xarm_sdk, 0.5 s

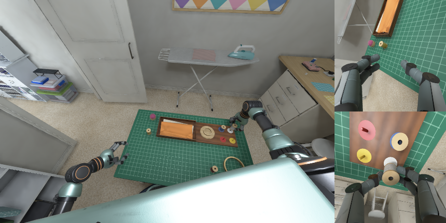R 420 -586 864, 0 -7 -100, 100 0 0, 25, tips 0 -22 145, 12 21 146, -12 19 146. L 383 177 935, 50 -59 -64, -79 0 -62, 46, tips 0 32 146, 12 -31 147, -12 -31 147. Base. Head -12 53. Camera 124 -16 1587, 59 -12 -80, -21 -98 0
right.set_servo_cartesian([420.0, -586.3, 864.3, 179.9, 3.8, 90.2])
right.set_gripper_position(168)
right.move_thumb(0.0, -22.1, 144.8)
right.move_index(11.5, 21.1, 146.2)
right.move_middle(-11.5, 18.7, 146.0)
left.set_servo_cartesian([383.3, 177.3, 934.7, -136.0, -27.4, -114.1])
left.set_gripper_position(308)
left.move_thumb(0.0, 32.0, 145.8)
left.move_index(11.5, -30.7, 147.1)
left.move_middle(-11.5, -31.0, 146.9)
base.move(0.0, 0.0, 0.0)
head.move(-11.9, 53.0)

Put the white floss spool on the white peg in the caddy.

right.set_servo_cartesian([420.7, -589.4, 840.3, 179.9, 3.8, 90.2])
right.set_gripper_position(67)
right.move_thumb(0.0, -10.4, 140.9)
right.move_index(11.5, 12.4, 143.5)
right.move_middle(-11.5, 9.9, 142.9)
left.set_servo_cartesian([383.6, 177.4, 934.6, -136.0, -27.4, -114.1])
left.set_gripper_position(309)
left.move_thumb(0.0, 32.7, 145.8)
left.move_index(11.5, -31.3, 147.0)
left.move_middle(-11.5, -31.0, 147.0)
base.move(-0.1, -0.1, 0.0)
head.move(-11.8, 53.0)
